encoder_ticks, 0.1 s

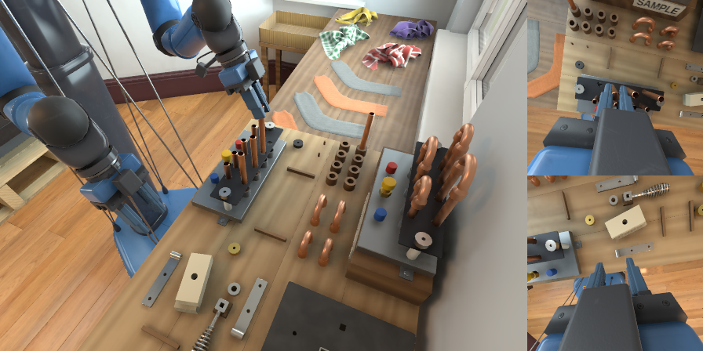R joints 16 -17 131 6 -93 -15, 387 -281 148, 38 0 -93, 0 -100 0, 40. L joints -30 6 119 -13 -102 26, 481 35 205, 42 0 -91, 0 -100 0, 14. Torso joints 793. Base. Camera 736 -473 628, -30 59 -75, 91 42 -3
2234,1850,3543,2118,994,1877,40,1702,2113,3397,1905,884,2339,14,793,0,0,2048

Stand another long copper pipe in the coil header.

2234,1850,3543,2118,994,1877,40,1702,2111,3393,1905,890,2341,0,793,0,0,2048
